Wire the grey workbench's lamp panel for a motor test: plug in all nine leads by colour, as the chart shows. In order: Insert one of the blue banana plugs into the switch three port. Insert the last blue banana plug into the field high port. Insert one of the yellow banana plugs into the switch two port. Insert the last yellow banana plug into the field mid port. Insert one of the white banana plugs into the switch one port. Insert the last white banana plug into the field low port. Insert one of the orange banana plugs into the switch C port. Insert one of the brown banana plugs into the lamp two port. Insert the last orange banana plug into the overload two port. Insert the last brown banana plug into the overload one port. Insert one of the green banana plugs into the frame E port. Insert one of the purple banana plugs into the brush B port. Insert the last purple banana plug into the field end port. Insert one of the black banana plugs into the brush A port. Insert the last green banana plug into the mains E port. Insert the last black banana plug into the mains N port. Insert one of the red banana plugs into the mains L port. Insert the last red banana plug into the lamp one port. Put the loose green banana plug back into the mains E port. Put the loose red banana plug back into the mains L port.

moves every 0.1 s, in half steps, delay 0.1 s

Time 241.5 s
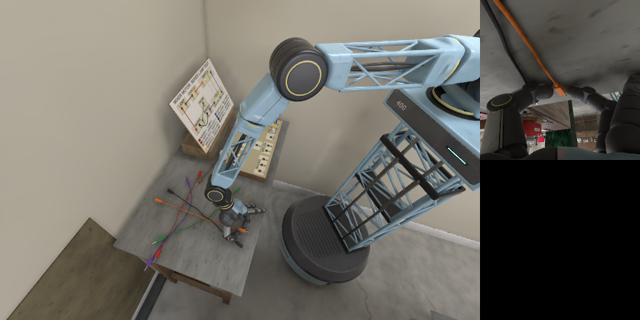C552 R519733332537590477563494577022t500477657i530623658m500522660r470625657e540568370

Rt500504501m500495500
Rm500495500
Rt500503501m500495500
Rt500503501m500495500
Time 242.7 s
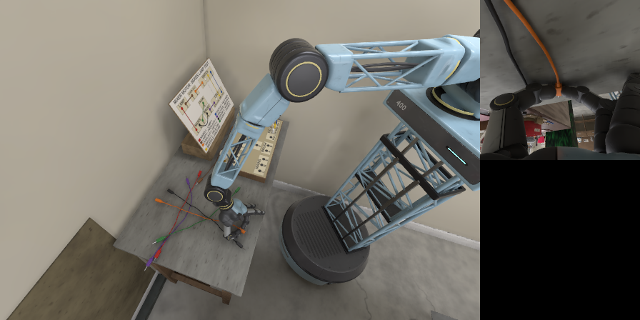C552 R519733333538590478563492577007t500482657i530621661m500512659r470613666e540568369

Ri500489508m500488493r500492505
Ri500490508r500496503
Ri500492506r500494503
Rr500496502
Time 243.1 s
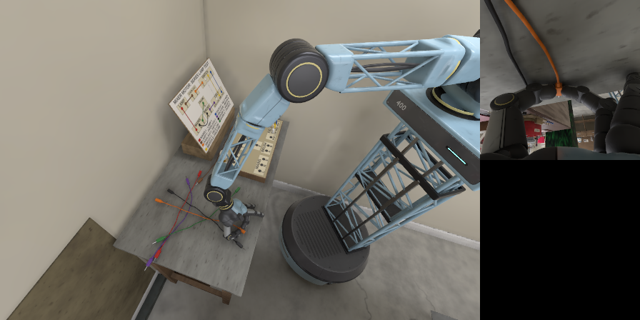C552 R519733333538590478563492577006t500482657i530620661m500512659r470606671e540568369

Rr500499500
Rr500497501
R501502498
R501496498r500495502
R501486498r500495502
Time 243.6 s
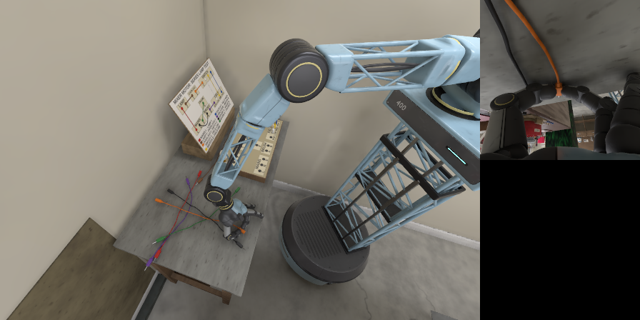C552 R519733333538590478563492577006t500482657i530620661m500512659r470600674e540567369

R501470498
R500458500i500492506r500497501
R500452500t500505498i500492505m500492496r500498501e500456518
R502462501t500503499i500492505m500495498r500498501e502462514
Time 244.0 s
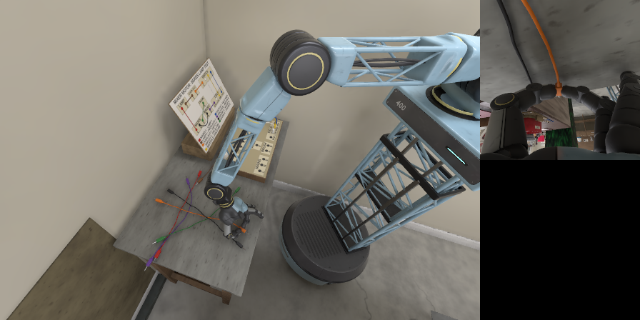C552 R519727332537590477563494577006t500482657i530611668m500512659r470595676e540560371

Ri500494504
R500496500i500494504
Rt500503499i500495502m500494497
Ri500499500r500501500
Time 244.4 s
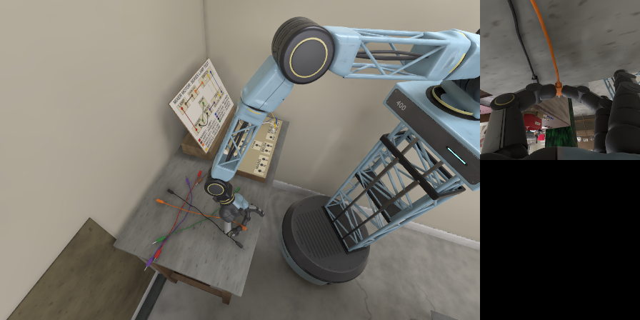C552 R519723332537590477563494577007t500482657i530603673m500512660r470594677e540558371

Ri500500499
Ri500497501
hold
Ri500494503
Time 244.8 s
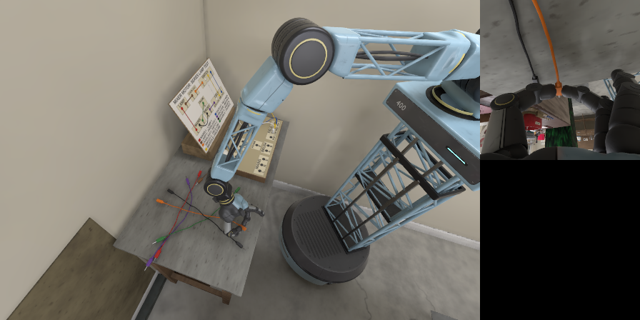C552 R519723332537590477563494577007t500482657i530599674m500512660r470595676e540558371

R497494501
R491488504501500503500
R481474506503500504500
R472460511504500504500
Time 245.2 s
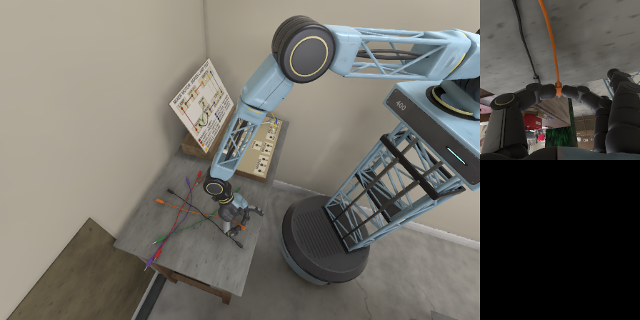C552 R517721333536590477563494577007t500482657i530595676m500512660r470595677e540556371

R458444512508502506500
R449432517509502509500
R441422519509502509500
R437414522511500510500
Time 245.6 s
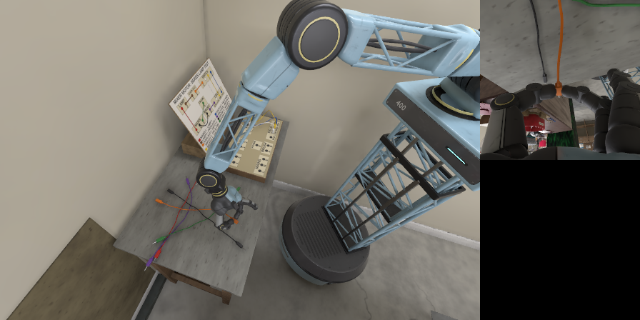C552 R507708336531593482565494576007t500482657i530595676m500512660r470595677e542544369

R431408521512500511500e515432483
R431406521512502513500e515434488
R430408523510502512500t500504498m500492496
R430408523511502510500i500499500m500493496r500499500
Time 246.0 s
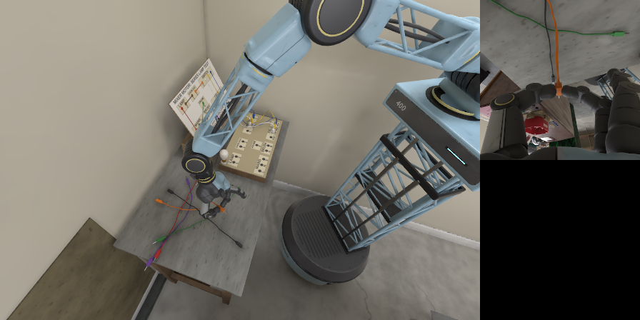C552 R493689340522597488566494575007t500482657i530595676m500512660r470595677e545530366

R430408523512500511500t500503499m500494497
R430406523512500511500t500504498m500493496
R432406524512502511500t500503499m500494497
R430406523512502511500
